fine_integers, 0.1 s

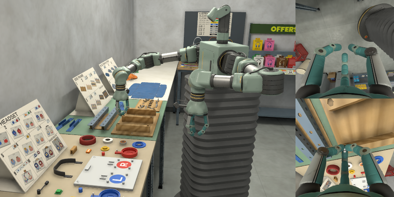R 581 -150 93, -1 0 -100, -42 91 0, 2, tips 0 -9 145, 8 5 145, -8 5 145. L 315 411 187, 0 0 -100, 0 -100 0, 21, tips 0 19 146, 16 -9 147, -16 -9 147. Base. Camera 769 1544 702, -20 -94 -29, -98 20 1
58062,-14966,9347,6761,-30621,5,200,0,-907,14517,778,465,14527,-760,455,14520,31504,41105,18702,-31415,-6,36,2108,0,1900,14648,1591,-909,14654,-1594,-902,14656,0,0,0

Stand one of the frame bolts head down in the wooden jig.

59836,-11431,8301,7277,-30576,-22,0,0,77,13953,-618,-330,13631,495,-334,13688,31496,41102,18708,-31408,-7,39,2116,0,1942,14716,1626,-917,14667,-1630,-911,14669,8,12,1
